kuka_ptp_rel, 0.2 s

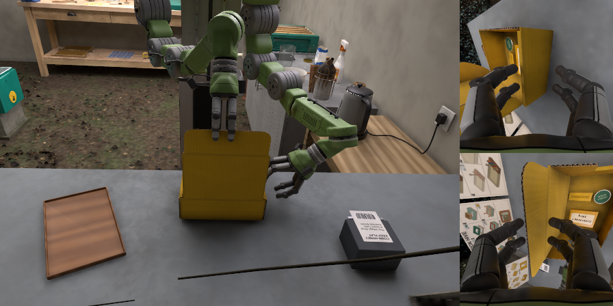R joints -34 42 42 44 32 -126 -113, 656 125 290, 47 6 -88, -88 -10 -47, 39, tips 18 -28 146, 18 28 146, -18 28 146, -18 -28 146. L joints 30 15 58 16 93 -134 -58, 553 280 74, 8 -71 -70, -8 69 -72, 60, tips 18 38 147, 18 -38 147, -18 -38 147, -18 38 147. Torso joints 725. Base. Camera 1342 165 674, -84 -2 -54, -7 100 6

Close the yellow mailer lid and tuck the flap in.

R: GRIP(31.0)
R: SET_thumb({thumb_x 0.0, thumb_y 5.2, thumb_z 0.0})
R: SET_index({index_x 0.0, index_y -4.1, index_z -0.1})
R: SET_middle({middle_x 0.0, middle_y -3.8, middle_z -0.1})
R: SET_ring({ring_x 0.0, ring_y 4.6, ring_z -0.1})
L: PTP_REL {A1 0.03, A2 0.37, A3 -0.89, A4 0.16, A5 -0.36, A6 0.42, A7 -0.56}
